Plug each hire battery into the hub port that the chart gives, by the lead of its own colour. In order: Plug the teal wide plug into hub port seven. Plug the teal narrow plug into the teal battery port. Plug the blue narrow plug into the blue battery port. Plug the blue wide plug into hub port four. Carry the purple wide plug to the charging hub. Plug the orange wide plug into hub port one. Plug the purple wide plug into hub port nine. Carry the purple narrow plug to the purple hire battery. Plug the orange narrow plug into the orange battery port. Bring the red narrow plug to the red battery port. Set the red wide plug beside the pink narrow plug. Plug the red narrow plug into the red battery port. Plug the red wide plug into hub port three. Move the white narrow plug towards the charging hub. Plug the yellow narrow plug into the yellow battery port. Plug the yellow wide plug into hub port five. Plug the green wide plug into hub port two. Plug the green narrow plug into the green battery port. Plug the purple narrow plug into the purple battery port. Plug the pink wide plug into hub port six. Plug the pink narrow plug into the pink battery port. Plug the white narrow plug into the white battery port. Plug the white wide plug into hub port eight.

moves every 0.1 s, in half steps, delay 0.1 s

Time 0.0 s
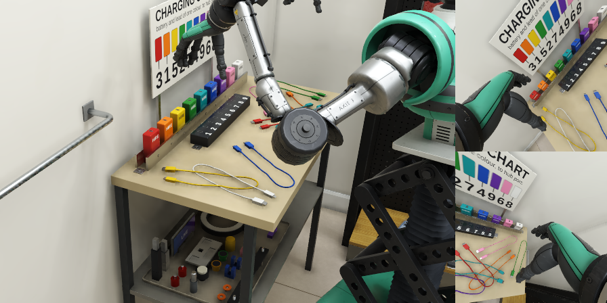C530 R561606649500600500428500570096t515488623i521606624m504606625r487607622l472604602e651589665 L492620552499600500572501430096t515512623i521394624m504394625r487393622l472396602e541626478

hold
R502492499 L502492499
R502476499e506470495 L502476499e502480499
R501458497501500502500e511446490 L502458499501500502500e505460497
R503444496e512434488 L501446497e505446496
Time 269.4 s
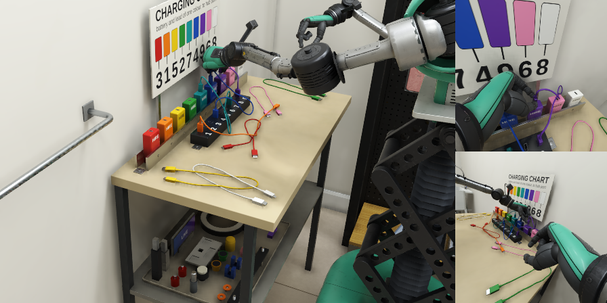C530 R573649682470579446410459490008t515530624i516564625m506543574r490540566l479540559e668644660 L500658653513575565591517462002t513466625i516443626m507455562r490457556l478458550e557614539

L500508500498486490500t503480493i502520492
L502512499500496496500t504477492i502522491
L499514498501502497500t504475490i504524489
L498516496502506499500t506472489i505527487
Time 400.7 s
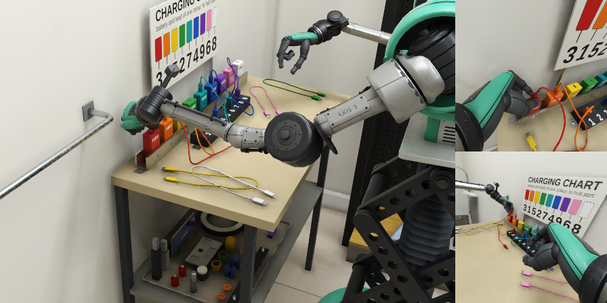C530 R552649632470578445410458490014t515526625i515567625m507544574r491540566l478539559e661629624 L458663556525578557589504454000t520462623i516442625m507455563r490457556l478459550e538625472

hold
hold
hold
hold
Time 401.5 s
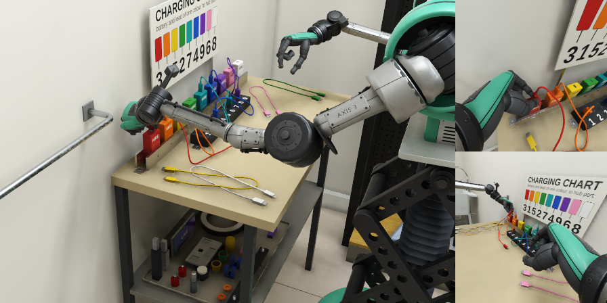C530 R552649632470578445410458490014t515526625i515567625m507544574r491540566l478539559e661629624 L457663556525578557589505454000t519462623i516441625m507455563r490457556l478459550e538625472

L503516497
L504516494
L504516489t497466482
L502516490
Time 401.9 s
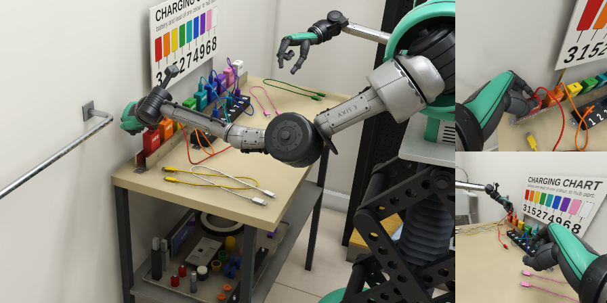C530 R552649632469578445410458490014t515526625i515567625m507544574r491540566l478539559e661629624 L457663555525578557589505454000t519462623i516441625m507455563r490457556l478459550e538625472

L502516495
hold
hold
hold
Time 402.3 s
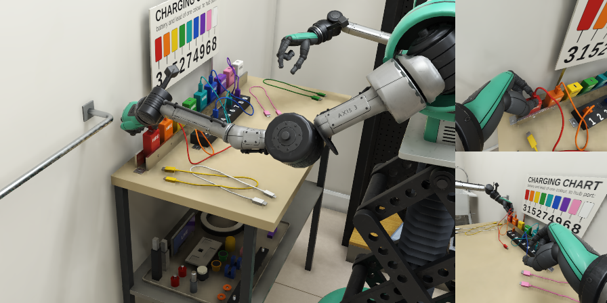C530 R552649632469578445410458490014t515526625i515567625m507544574r491540566l478539559e661629624 L457663555525578557589505454000t518462623i516441625m507455563r490457556l478459550e538625471

Lt497467482i508539476
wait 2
L502508495t498482493i504522491
L500502496t501500500i501500500
L500502496t501501500i500499500
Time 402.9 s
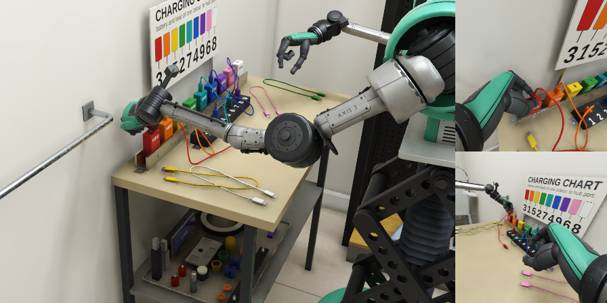C530 R552649632470578445410458490014t515526625i515567625m507544574r491540566l478539559e661629624 L457662555526578557589504454000t518462624i516440626m507455563r490457556l478459550e538625471

L500502496t500501500i499499500
L500494496t499501499i499499499
L499486494t499502499i499498499
L497474488t498508500i499495499m500502503r500502504l501502502
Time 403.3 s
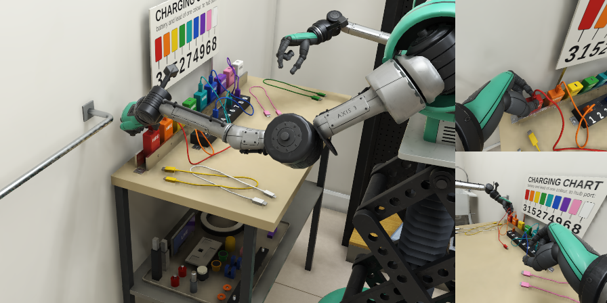C530 R552649632470578445410458490014t515526625i515567625m507544574r491540566l478539559e661629624 L457662554526579556589503454003t518465623i516438626m507455563r490457556l478459550e538625471

L495464483t498508501m500501504l500502505
L494448476t498505501i500498500m500501508r500502507l500501504
L494436472t498502501l500501506e490482467
L498430466m500499504r500500504e490480463
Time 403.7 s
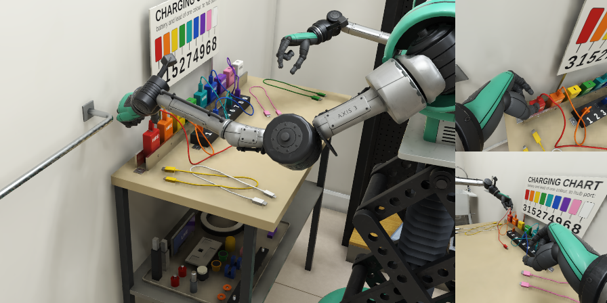C530 R552649632470578445410458490014t515526625i515567625m507544574r491540566l478539559e661629624 L456653550526579556589504454012t516472624i515433625m507457569r490459562l478460555e537624467

L505432461m500500502r500500502
L525450458501504502500m500500502r500500502l501500502
L552476453502506504500
L576500449502508505500m500500502
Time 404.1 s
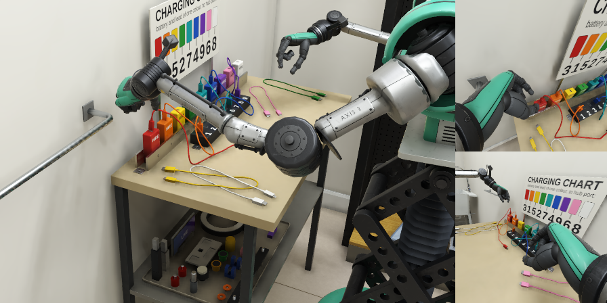C530 R552649632470578445410458490014t515526625i515567625m507544574r491540566l478539559e661629624 L458641543525579556588505453012t515472625i515433625m507457572r490459565l478461559e536621458

L588512446505508507500
L594520445505508507500
L597520446503510507500
L595520447503510507500
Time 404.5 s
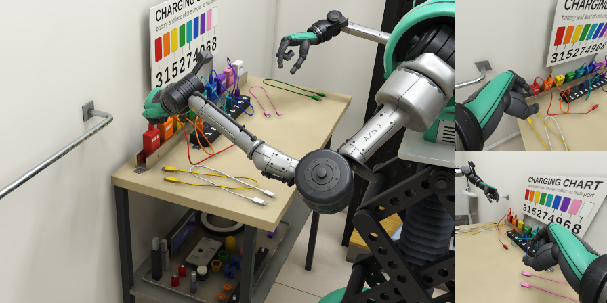C530 R552649632470578445410458490014t515526625i515567625m507544574r491540566l478539559e661629624 L478643531524579556585511449012t515472625i515434625m507457574r490459566l479461560e548627439

L589520450504510505500
L570516460503508503500
L547510473502506504500e535480456
L525506487
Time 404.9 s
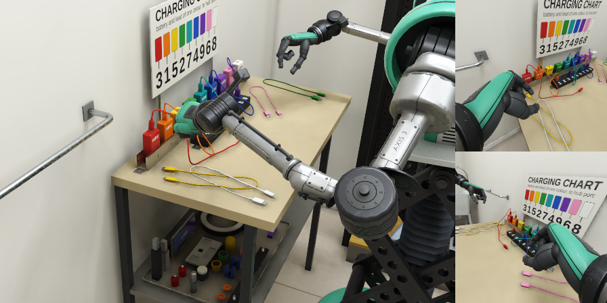C530 R552649632470578445410458490014t515526625i515567625m507544574r491540566l478539559e661629624 L494647521523579557582516444012t515472625i515434625m507457574r490459566l479461560e561625423

hold
L500500500
hold
hold
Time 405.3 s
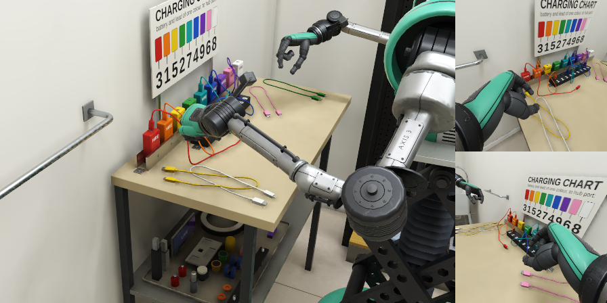C530 R552649632470578445410458490014t515526625i515567625m507544574r491540566l478539559e661629624 L496647520523579556581516443012t515472625i515434625m507457574r490459566l479461560e563623419

hold
R490498491500502500500 L498500490502502504500t500501500i500499501
R473498479499504498500 L495502478503506507500
R450498461498506495500 L491502460505512511500
R431496447496510491500 L488502444507518516500
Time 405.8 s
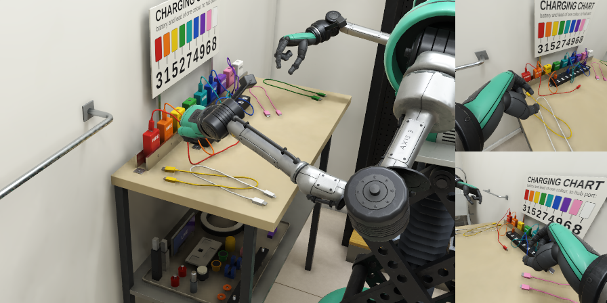C530 R550649630469578446410458491014t515526625i515567625m507544574r491540566l478539559e660629624 L496647518523579557579519442013t515473625i515432626m507457574r490459566l479461560e565623419

R417494436498514490500 L485502432509522520500
R413494431498514490500 L485504430510524522500
R410494430498514490500 L484504433510522522500
R410494430496516491500 L487502440509520520500
